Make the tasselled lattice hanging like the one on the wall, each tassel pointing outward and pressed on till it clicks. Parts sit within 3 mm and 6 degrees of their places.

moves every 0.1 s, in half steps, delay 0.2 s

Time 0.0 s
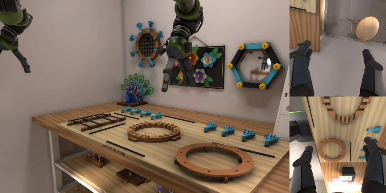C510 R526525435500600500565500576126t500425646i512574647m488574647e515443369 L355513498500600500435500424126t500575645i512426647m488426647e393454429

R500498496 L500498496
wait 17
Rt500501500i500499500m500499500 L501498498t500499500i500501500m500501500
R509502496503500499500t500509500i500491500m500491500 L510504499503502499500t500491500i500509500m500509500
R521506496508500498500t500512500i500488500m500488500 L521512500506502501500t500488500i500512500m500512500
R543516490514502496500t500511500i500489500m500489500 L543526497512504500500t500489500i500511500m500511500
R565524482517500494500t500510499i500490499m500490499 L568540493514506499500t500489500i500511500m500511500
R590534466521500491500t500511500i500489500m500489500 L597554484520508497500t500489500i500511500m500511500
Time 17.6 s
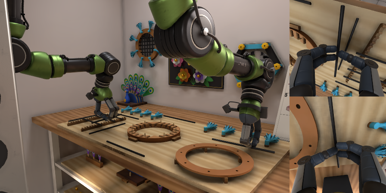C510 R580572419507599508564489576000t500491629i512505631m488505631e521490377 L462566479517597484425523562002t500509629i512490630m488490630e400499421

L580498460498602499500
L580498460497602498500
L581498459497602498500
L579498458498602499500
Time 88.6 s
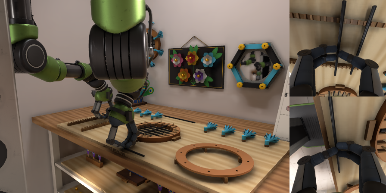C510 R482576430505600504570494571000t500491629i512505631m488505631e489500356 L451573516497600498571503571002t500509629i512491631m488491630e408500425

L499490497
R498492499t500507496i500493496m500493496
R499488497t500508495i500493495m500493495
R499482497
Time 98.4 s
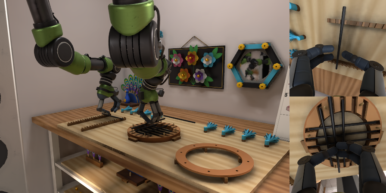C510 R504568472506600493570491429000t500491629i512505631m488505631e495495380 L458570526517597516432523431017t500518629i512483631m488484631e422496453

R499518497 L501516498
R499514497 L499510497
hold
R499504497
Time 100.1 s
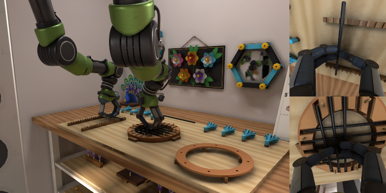C510 R504572472506600493570491429015t500483629i512515631m488515631e495495381 L458575527515598515431522431003t500512630i512491631m488491631e423495455

R500452500 L501496498m500504498
R501452498
R501458498 L501494498
R499468497 L499492497
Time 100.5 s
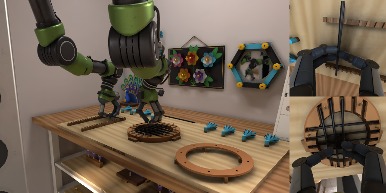C510 R504566472506600494570491429017t500482629i512516631m488516631e495496379 L458575527515598515431522431002t500510628i512491630m488492630e423495455

R499480497 L499486497
L499482497
L499478497
L499478497
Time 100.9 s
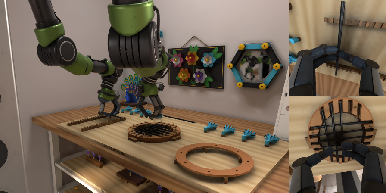C510 R504561472506600493570491429017t500482629i512516631m488516631e494496379 L458573527515598515431522431002t500510628i512491630m488492630e423495455

hold
L499490497499500502500
hold
hold
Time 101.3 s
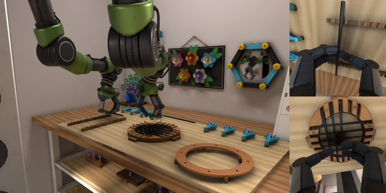C510 R504561472506600493570491429017t500482629i512516631m488516631e494496379 L458570527515598515431522431002t500510628i512491630m488492630e423496455

hold
hold
Rt500493507i500507506m500507506
Rt500475516i500524515m500524515
Rt500456516i500544516m500544516
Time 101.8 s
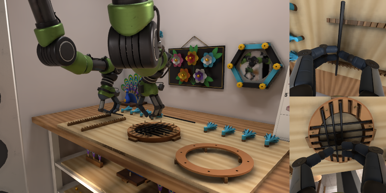C510 R504561472506600493570491429017t500482630i512517631m488517631e494496379 L458570527515598515430521431002t500510628i512491630m488492630e423496455

Rt500455509i500548508m500548508
Ri500534501m500534501
Rt500485499i500517498m500517498
Rt500492499
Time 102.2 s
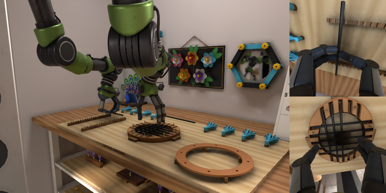C510 R504561472506600493570491429110t500436647i512564648m488564648e494496379 L458570527515598515430521431002t500510628i512491630m488492630e423496455

Rt500496499
R500498496t500503499i500496500m500496500
R506498490t500512499i500488500m500488500
R514498476500502500500i500489500
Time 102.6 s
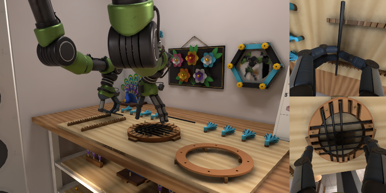C510 R504561472506600493570491429126t500425646i512574647m488574647e494496379 L458570527515598515430521431002t500510628i512491630m488492630e423496455

R528500454502502501500t500511499i500489499m500490499
R542500430502504501500t500511500i500489500m500490500
R561498401503506502500t500512500i500489500m500489500
R575498379503506502500t500513500i500488500m500488500
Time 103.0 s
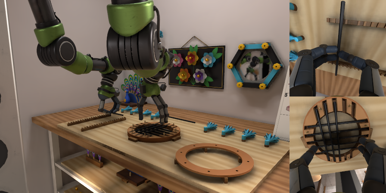C510 R507561468505600494570492429103t500440645i512559647m488560647e494496376 L458570527515598515430521431002t500510628i512491630m488492630e423496455

R584500364503506502500t500512500i500489500m500489500
R588500357502508501500t500512500i500489500m500489500
R589500355502508501500t500512500i500488500m500488500
R590498353502508501500t500512500i500488500m500488500 Lt500496498m500505497
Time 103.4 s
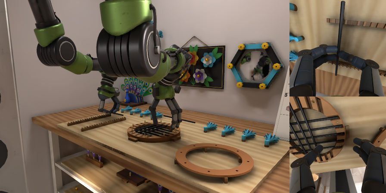C510 R519561449504600496567494426074t500455645i512545647m488546647e493499362 L458570527515598515430521431002t500510628i512491630m488492630e423496455

R590498353502508501500t500505500i500490500m500489500
R590500353502506501500t500505500i500495500m500495500
R590500353502506501500t500501500i500499500m500499500
R590500353502506501500t500507499i500496499m500496499
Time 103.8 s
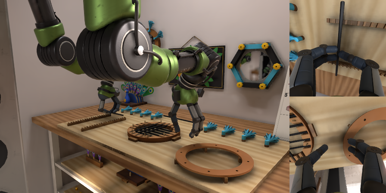C510 R533561426502600497564497423050t500466646i512533647m488533647e487500350 L458570527515598515430521431002t500510629i512491630m488492630e423495455

R590500353501508503500t500501500i500499500m500499500
R587500359501508503500t500505499i500495499m500495499
R578500374502506501500t500499500i500499500m500499500
R567500393500506500500
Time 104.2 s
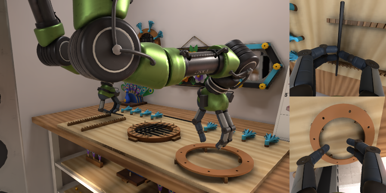C510 R548561403501600499561499421043t500470645i512530646m488531647e482499348 L458570527515598515430521431002t500510629i512491630m488492630e423495455

R549504422500504500500i500501500
R533510445
R518514469m500501500
R509516484
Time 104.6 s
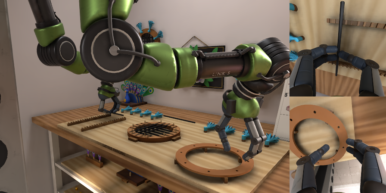C510 R558561386500600501558501419042t500470645i512529646m488529646e484500351 L458570527515598515430521431002t500510629i512491630m488492630e423495455

R503512495
hold
R498502499
hold
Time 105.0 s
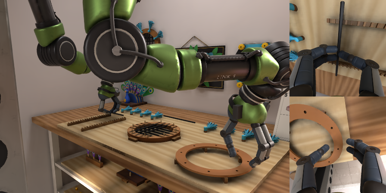C510 R560564384500600500558500419043t500469645i512530646m488530646e486500352 L458570527515598515430521431002t500510629i512491630m488492630e423495455

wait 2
Li500505497
R498500499
R497500501
hold
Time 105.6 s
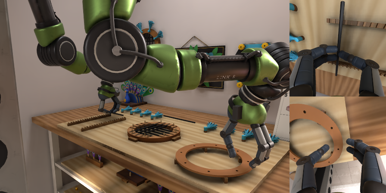C510 R560564384500600500558500419043t500469645i512530646m488530646e486500352 L458570527515598515430521431002t500511629i512492630m488492630e423495455

hold
hold
R496510495 L501492498
R492522493500502500500 L503484495501502498500
R491532492 L512474484505510496500
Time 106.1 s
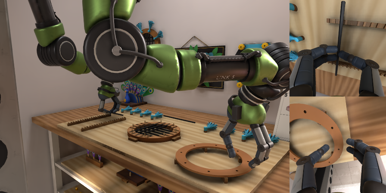C510 R560564384500600500558500419043t500469645i512530646m488530646e486500352 L458570527515598515430521431002t500511629i512492630m488492630e423495455

R492532493 L524472465506522494500
R496526495 L547478442505540496500
R498518496 L569486419501556498500
L590494397497570505500
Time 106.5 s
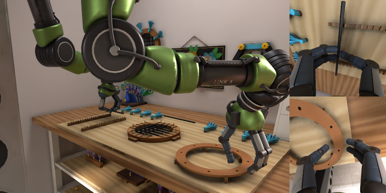C510 R559568383500600500558500418043t500469645i512530646m488530646e485500352 L460567525517597516428523435002t500511629i512492630m488492630e422496452

L606498383497582510500
L613498373497588514500
L616498368497592514500
L617498366498592512500
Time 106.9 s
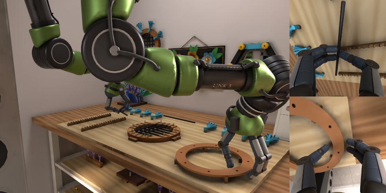C510 R558571383500600500558500418043t500469645i512530646m488530646e485500352 L473566510520598509409522464002t500511629i512492630m488492630e423498445

L617498366500592509500
L615500365501592507500
L614500367502590505500
L607498377502584504500
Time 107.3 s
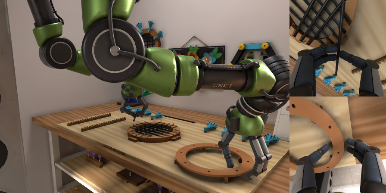C510 R558571383500600500558500418043t500469645i512530646m488530646e485500352 L492565489514599499402514513002t500511629i512492630m488492630e429497442

L593498392502574504500
L571502416501558503500
L551506439502542501500
L530508464500524500500
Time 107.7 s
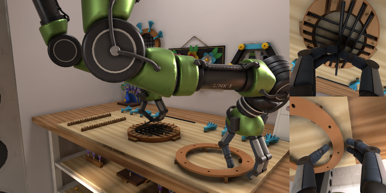C510 R559571383500600500558500418043t500469645i512530646m488530646e485500352 L510566469509599495419510557002t500511629i512492630m488492630e437496438

L513510482
L502508492
L499506497
hold
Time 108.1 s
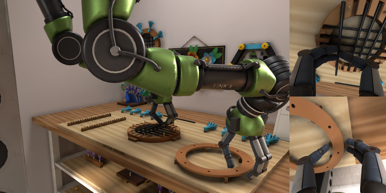C510 R559571383500600500558500418043t500469645i512530646m488530646e485500352 L517567461507600494431509571002t500511629i512492630m488492630e441494436

hold
hold
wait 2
L496500502
hold
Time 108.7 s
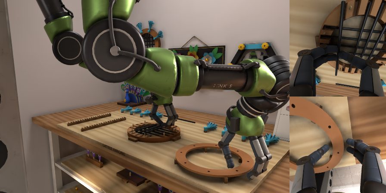C510 R559571383500600500558500418043t500469645i512530646m488530646e485500352 L517568460507600494431509572002t500511629i512492630m488492630e442494436

L496500502
hold
hold
hold
L497504501500502500500
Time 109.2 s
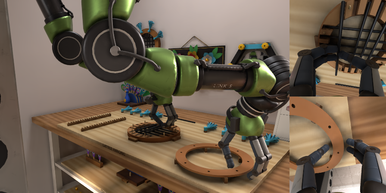C510 R559571383500600500558500418043t500469645i512530646m488530646e485500352 L517568461507600494431509572002t500511629i512492630m488492630e441494436

L497512501
L497518501
L497520501
L497520501
L497518501
